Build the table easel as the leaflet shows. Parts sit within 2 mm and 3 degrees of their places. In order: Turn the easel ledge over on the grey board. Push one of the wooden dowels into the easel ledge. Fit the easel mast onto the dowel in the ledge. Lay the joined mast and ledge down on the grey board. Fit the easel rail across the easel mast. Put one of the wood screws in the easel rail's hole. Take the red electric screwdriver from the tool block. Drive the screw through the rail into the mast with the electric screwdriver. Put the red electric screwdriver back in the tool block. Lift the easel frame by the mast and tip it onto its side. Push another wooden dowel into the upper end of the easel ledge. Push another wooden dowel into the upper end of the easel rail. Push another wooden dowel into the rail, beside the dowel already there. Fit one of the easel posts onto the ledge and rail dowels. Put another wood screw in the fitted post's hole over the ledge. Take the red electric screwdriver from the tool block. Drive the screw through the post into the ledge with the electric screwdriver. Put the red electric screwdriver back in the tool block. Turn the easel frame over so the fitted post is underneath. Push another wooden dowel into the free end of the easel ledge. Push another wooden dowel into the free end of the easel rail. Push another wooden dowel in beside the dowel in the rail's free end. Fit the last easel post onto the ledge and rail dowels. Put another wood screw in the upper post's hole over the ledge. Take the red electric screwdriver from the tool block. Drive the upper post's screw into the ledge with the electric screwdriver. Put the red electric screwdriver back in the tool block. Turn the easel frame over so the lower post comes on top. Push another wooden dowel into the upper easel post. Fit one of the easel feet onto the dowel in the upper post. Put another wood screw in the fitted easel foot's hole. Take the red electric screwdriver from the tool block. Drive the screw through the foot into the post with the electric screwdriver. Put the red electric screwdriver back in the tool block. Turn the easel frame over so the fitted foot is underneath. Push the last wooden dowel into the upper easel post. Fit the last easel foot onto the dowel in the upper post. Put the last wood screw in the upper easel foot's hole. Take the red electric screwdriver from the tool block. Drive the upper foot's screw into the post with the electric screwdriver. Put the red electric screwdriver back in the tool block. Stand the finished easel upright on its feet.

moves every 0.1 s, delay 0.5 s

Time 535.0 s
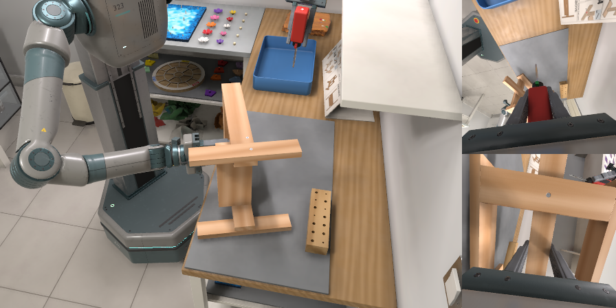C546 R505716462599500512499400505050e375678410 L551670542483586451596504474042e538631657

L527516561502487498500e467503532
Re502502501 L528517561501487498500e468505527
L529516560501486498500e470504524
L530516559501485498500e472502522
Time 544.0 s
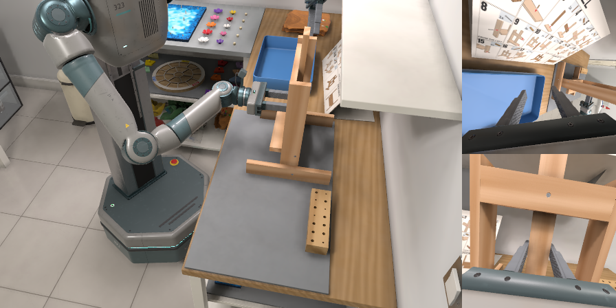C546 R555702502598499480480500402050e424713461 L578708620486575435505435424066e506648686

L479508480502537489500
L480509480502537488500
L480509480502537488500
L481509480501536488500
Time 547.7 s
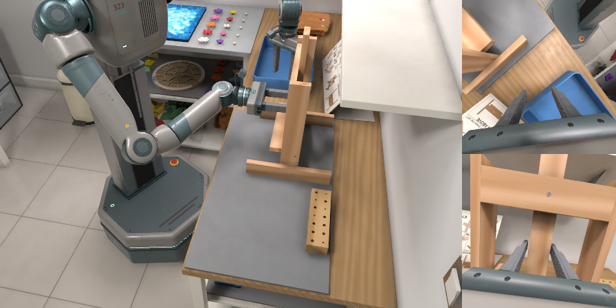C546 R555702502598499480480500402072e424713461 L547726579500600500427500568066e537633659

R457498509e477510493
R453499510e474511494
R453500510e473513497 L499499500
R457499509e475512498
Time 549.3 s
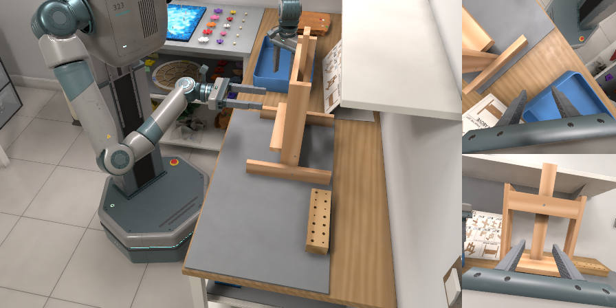C546 R523702508598499480480500402072e404722458 L547726579500600500427500568066e537633659

hold
hold
hold
hold
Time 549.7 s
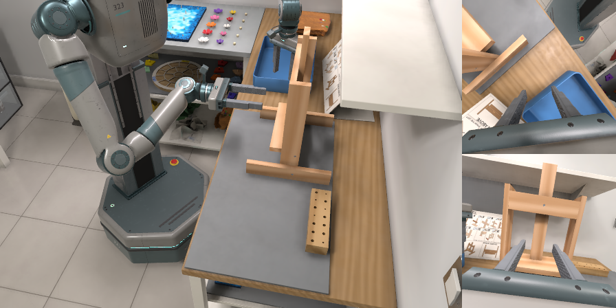C546 R523702508598499480480500402072e404722458 L547726579500600500427500568066e537633659

hold
hold
hold
hold
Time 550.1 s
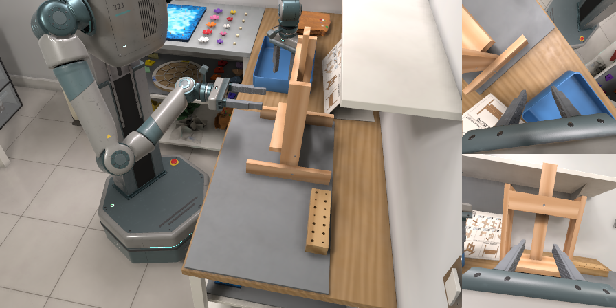C546 R523702508598499480480500402072e404722458 L547726579500600500427500568066e537633659

done
